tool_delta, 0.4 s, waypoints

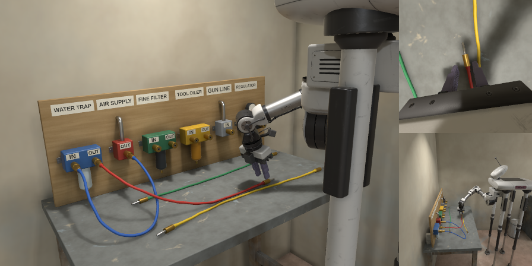R 210 445 1118, 29 94 20, 60 -1 -80, 31. Base. Camera 488, -1 24 97, 100 4 0

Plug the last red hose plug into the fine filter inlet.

R499504531500500501492 B500500500
